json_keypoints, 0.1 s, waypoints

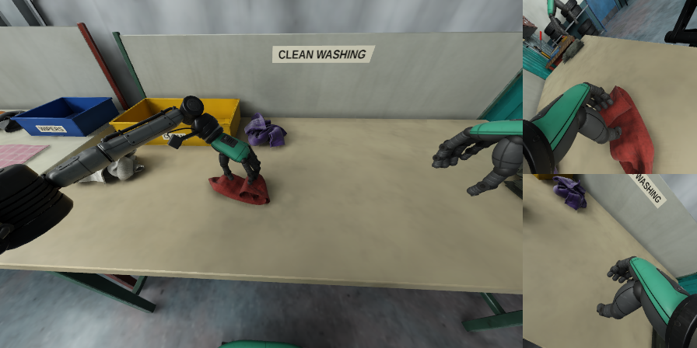R 440 -359 1001, 0 1 -100, 100 10 0, 59, tips 15 10 124, 21 84 126, 4 84 126, -12 85 122, -28 87 109. L 545 88 871, -3 -9 -100, 26 96 -10, 48, tips 15 -15 124, 21 -78 126, 4 -78 125, -13 -79 121, -28 -81 109. Base. Head 3 32. Camera 177 5 1235, 73 4 -68, 5 -100 -1
{"right": {"points": [440.8, -360.1, 1120.9, 400.7, -362.7, 1001.0, 479.8, -355.1, 1000.7], "thumb": [14.7, 9.5, 124.4], "index": [20.9, 84.2, 125.5], "middle": [4.0, 83.9, 125.6], "ring": [-12.2, 85.5, 121.9], "little": [-27.8, 86.6, 109.0]}, "left": {"points": [548.6, 99.7, 990.7, 553.8, 121.1, 867.9, 536.3, 55.7, 874.6], "thumb": [14.8, -15.3, 124.4], "index": [21.1, -78.2, 125.6], "middle": [3.7, -78.5, 125.3], "ring": [-12.7, -78.8, 121.4], "little": [-27.9, -80.8, 109.3]}, "base": [0.0, 0.0, 0.000], "head": [0.050, 0.550]}

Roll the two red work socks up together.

{"right": {"points": [440.8, -360.5, 1121.0, 400.5, -363.2, 1001.1, 480.0, -355.4, 1000.8], "thumb": [14.8, 9.4, 123.6], "index": [21.0, 84.0, 125.5], "middle": [4.0, 83.0, 125.6], "ring": [-12.2, 85.3, 121.9]}, "left": {"points": [543.8, 94.9, 996.6, 550.1, 126.8, 874.3, 532.8, 48.7, 879.3], "thumb": [14.9, -9.1, 124.4], "index": [21.1, -83.2, 125.5], "middle": [3.7, -84.5, 125.3], "ring": [-12.7, -83.7, 121.4], "little": [-26.8, -84.5, 109.2]}, "base": [0.1, 0.3, 0.000], "head": [0.046, 0.550]}
